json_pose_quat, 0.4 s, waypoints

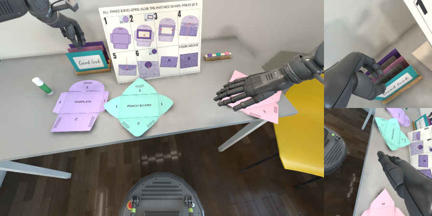R 391 -292 118, -3 -17 -99, 17 97 -17, 29, tips 56 103 75, 26 141 100, 4 153 102, -18 145 97, -40 123 85. L 696 359 144, -6 -1 -100, -100 -7 6, 20, tips 15 -29 124, 23 -64 125, 6 -64 125, -10 -40 66, -21 -39 60. Base. Head 0 49. Camera 148 0 494, 53 0 -85, 0 -100 0
{"right": {"position": [0.391, -0.292, 0.118], "rotation": [0.007, -0.087, -0.993, 0.084], "gripper": 0.029, "thumb": [0.056, 0.103, 0.075], "index": [0.026, 0.141, 0.100], "middle": [0.004, 0.153, 0.102], "ring": [-0.018, 0.145, 0.097], "little": [-0.040, 0.123, 0.085]}, "left": {"position": [0.696, 0.359, 0.144], "rotation": [0.024, 0.731, -0.681, -0.017], "gripper": 0.020, "thumb": [0.015, -0.029, 0.124], "index": [0.023, -0.064, 0.125], "middle": [0.006, -0.064, 0.125], "ring": [-0.010, -0.040, 0.066], "little": [-0.021, -0.039, 0.060]}, "base": [0.000, 0.000, 0.000], "head": [-0.001, 0.851]}

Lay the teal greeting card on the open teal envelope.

{"right": {"position": [0.390, -0.293, 0.118], "thumb": [0.056, 0.104, 0.075], "index": [0.027, 0.143, 0.097]}, "left": {"position": [0.688, 0.356, 0.112], "rotation": [0.025, 0.734, -0.679, -0.018], "gripper": 0.019, "index": [0.024, -0.064, 0.125], "ring": [-0.010, -0.041, 0.066], "little": [-0.021, -0.038, 0.060]}}
